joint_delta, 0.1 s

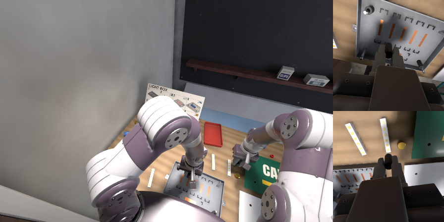R joints 6 27 14 110 0 29 -6, 420 -226 128, -1 0 -100, 0 -100 0, 16. L joints -40 11 31 117 0 22 40, 287 -1 127, 0 0 -100, 0 -100 0, 16. Torso joints 733. Base. Camera 19 24 793, 68 23 -70, 32 -95 0

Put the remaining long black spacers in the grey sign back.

R501502500498500501499494 L500502499497501501499494 B466543475
